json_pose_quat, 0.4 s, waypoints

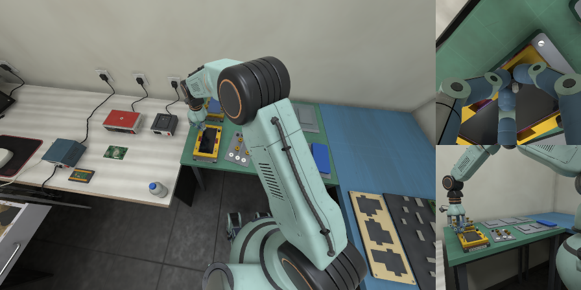R 501 305 874, 0 0 -100, 15 -99 0, 8, tips 0 -6 146, 13 7 146, -14 6 146. Base. Camera 39 210 1503, 49 0 -87, -1 -100 0
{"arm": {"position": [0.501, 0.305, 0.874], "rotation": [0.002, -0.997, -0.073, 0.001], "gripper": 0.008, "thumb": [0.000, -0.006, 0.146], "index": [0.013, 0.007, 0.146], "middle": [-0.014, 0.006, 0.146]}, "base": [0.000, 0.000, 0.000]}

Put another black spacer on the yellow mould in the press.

{"arm": {"position": [0.501, 0.305, 0.868], "gripper": 0.000, "thumb": [0.000, -0.004, 0.145], "index": [0.008, 0.005, 0.144], "middle": [-0.009, 0.004, 0.144]}}
